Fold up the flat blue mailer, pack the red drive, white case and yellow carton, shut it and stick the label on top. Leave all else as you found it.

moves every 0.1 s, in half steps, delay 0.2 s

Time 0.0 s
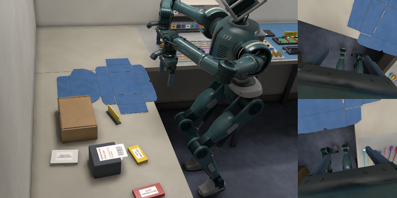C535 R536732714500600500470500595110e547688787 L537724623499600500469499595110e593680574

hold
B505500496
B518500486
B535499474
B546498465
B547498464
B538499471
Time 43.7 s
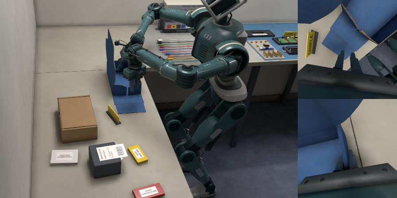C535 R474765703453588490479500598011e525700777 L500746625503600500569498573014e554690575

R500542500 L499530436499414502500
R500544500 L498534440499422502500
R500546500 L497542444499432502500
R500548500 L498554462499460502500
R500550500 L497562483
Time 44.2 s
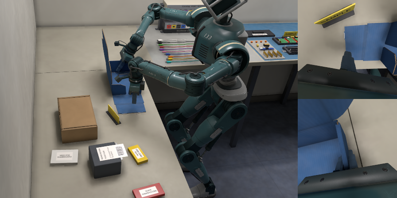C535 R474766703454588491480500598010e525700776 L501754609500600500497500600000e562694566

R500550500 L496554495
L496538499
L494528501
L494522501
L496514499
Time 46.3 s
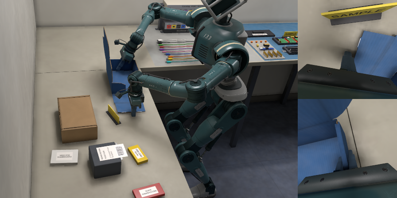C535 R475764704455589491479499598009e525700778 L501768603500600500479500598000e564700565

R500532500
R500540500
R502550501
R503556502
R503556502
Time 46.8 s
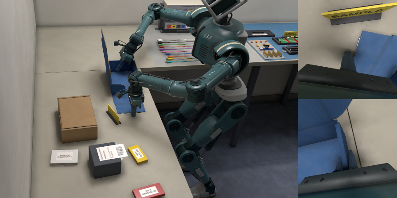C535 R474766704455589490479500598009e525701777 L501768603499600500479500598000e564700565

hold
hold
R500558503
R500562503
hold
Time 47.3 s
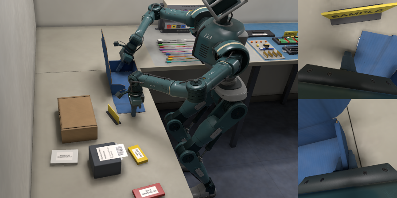C535 R474766704456589491479500598009e525701776 L501768603499600500479500598000e564700565

hold
R500560503499500504503
hold
hold
hold
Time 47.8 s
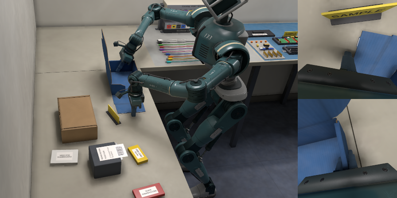C535 R474767704456590491479500598010e525701776 L501768603499600500479500598000e564700565

hold
R499554502501500508495 L484514516e484496513
R500550500 L475510529
R500548497 L475506529
L485500519
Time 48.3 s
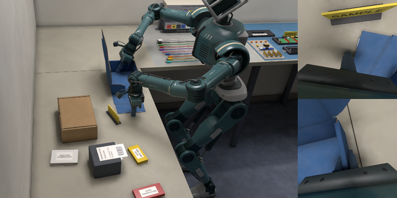C535 R474767704457590490479501598010e525701776 L501768603500600500478500598000e563700566

R500548497500502507497 L490480515
L489458519
L487444532
L486444541
L487456547
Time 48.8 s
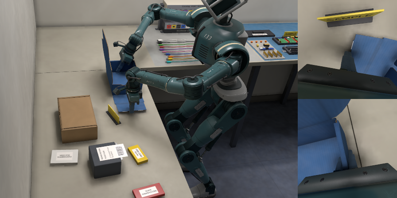C535 R474767704457590491479500598009e525701776 L498764606500600499478501598000e561698568

R500548497 L487472540
L494474513
L500470486504502501540
L500474483513502502540
L496488495522500503540
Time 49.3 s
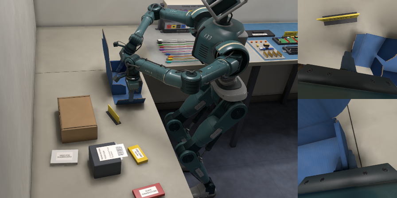C535 R474767704457590491479500598009e525701776 L497752613500600499478501598000e558693570

L493508507527500504540e524510480
L493524510528500505540
L495536507524500504500
L497544500517500504500
L497546498513500502500
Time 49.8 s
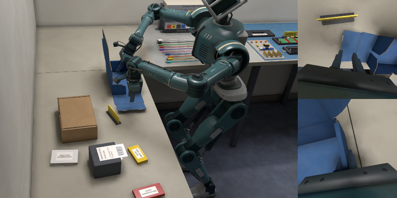C535 R474767704457590491479500598009e525701776 L497749612496598518479481596034e564695565

L497544498512500501500
L497528498507500500500
hold
hold
L496502499500500500500
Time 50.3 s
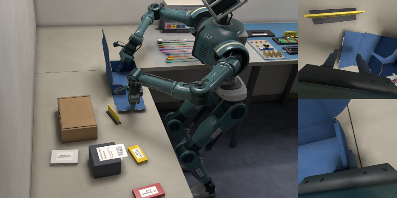C535 R474767704457590491479500598009e525701776 L497759612493595530480469593056e568701563

L496506502
L499524509500498500500
R500546497 L501540516501496498494
L497530518
L495510518500500500482
L492484514500500500500
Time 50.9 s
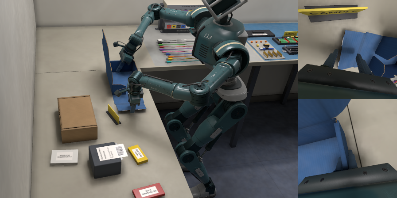C535 R474767704457590491479500598009e525701776 L498763614493595530479469593056e568703563

L493468517501500498481
L490470525
L489480529500502500482e482486512
L489482529e486486510
L491482523501500498485e490488508
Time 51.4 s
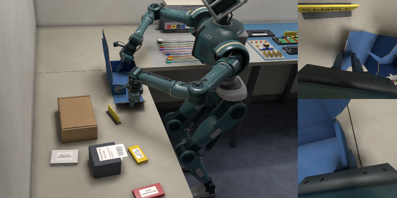C535 R474767704457590491479500598009e525701776 L497759618493595530478469593024e565702564

L494490513
L496500499
hold
L496500495496500499500
L496484499490500498500
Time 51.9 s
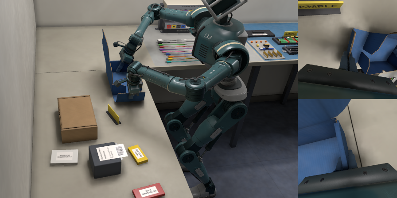C535 R474767704457590491478500598009e525701776 L496755623493595531479468592002e563699566

L493466507481500496500
L489454516473500493500
L485448529464502492500
L484450540460502491500
L483454549458500490500
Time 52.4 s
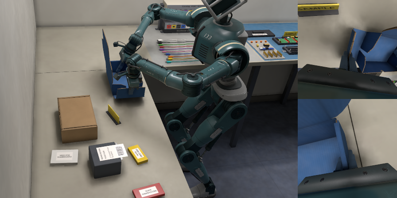C535 R474767703457590490478500598009e525701776 L495748626495598521478479595002e558695571

L482466553457500492500
L482474553460502491512
L487486532476502496500e472476568
hold
L496504499
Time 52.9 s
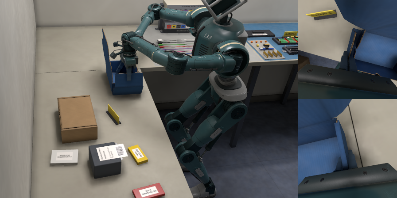C535 R475767703458590489478502598009e525701776 L492737639505599483478517596006e542684595

L497502498504500501500
L501488474525500506500
L508474442549500510500
L519488403558500511500
L524516382555500512500e613550359
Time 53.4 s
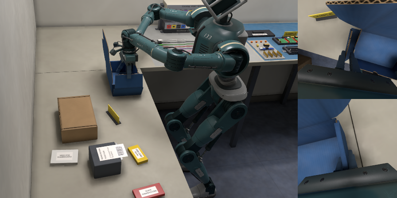C535 R475767703457590491478500598009e524701776 L492735639503599487478513597014e543682593

L523556384551500511500e617560384
L519586403549500510500e606566418
L509602452540500509500
L497600500530498506514
L485572546515500503500
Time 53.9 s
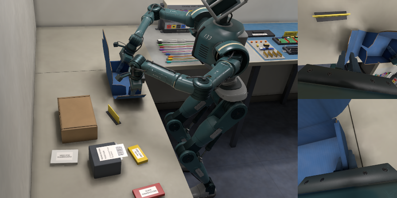C535 R475767703457590491478500598009e524701776 L499743611492593537480462590014e571696560

L481540565503500500524
L481498565
L483470556497500498520
L482458553494500498500
L483462556494500498515e463474525
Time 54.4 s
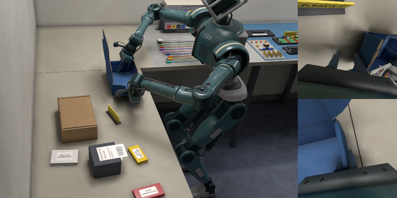C535 R475767703457590491478500598009e524701776 L496757621489587549480450584042e570705562

L483472559e464478526
L482482561500500500505
L482496561
L484506555
L488508535
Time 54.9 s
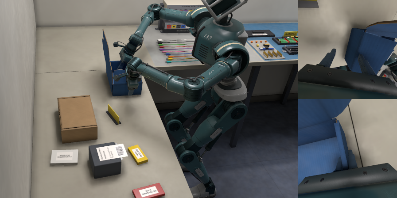C535 R475767703457590491479500598009e524701776 L493748636489588546480453586069e560700568

hold
hold
hold
R498546506 L490516532497500500493
R497546508 L484526555492498501486
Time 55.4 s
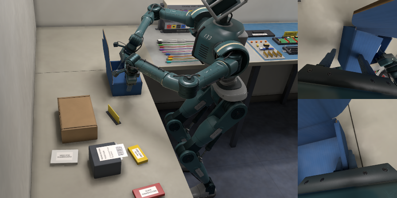C535 R475767703457590491479500598009e524701776 L491748643489588546480453586069e556700573

L483534545471494504500
L485538514451492507486e458460553
L486542495446494511500
L485550494448496515483
L484552489457496519500
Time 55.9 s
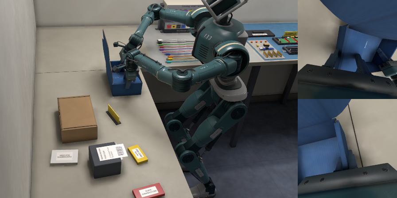C535 R475767703457590491479500598009e524701776 L489752650484595527478470593048e549696582

L484550489471498521490
L486538485482500522483
L489522485492500521481
L491514481495498521500
L491514484493498517500
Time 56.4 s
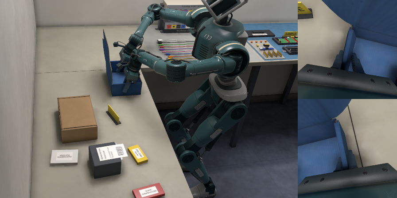C535 R475767703457590491479500598009e524701776 L486761647467594493478499597025e544693590

L491512491495500511500
L492512494497500505500
L492518494
L493524495497498500500
R498546506 L495528494
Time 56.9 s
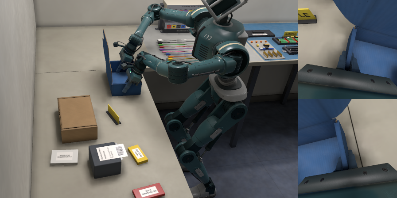C535 R474767703457590491479500598009e524701776 L486761645454589491478499598011e545693587

L496528495
L496528495
L498526496
L498524496e499502502
L498528496
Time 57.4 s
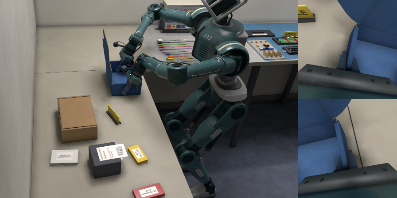C535 R474767703457590491479500598009e524701776 L486764645453588490478499597010e545695587

L498530496
L498534496
L498538496
L496542495
L496544495
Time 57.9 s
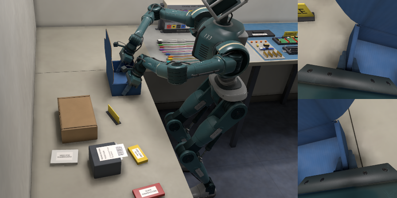C535 R475767703457590491479500598009e524701776 L486765645454588490477499597010e545694588

L496546495
hold
hold
hold
hold
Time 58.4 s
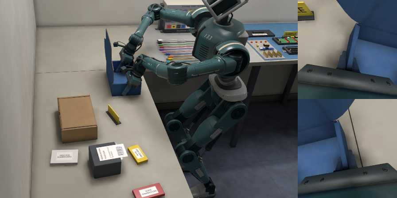C535 R475767703457590491479500598009e524701776 L486765645455589490477499597010e545695588

R492520501500498507517 L495522497498500503516
R487496498500496507500 L495498497
R494470501498496506500e505480511 L503470500499500502500
R510446502499498502500 L516446501500500500500
R525426506 L527426504500500500500e510458485
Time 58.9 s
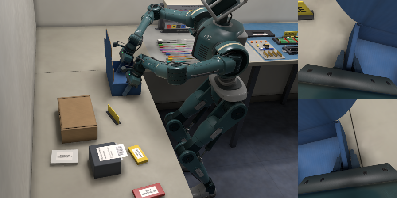C535 R474766703458590491478499598023e524701776 L486765645457590490478500597025e545695588

R535420510501500498500 L531420497e515450481
R552416519504502488500 L538418473500498497500e530448465
R571418530504502476500 L547424440502498494500
R592436543506502470500 L541452407504498491500
R607460553507502466500 L534484382506496485540
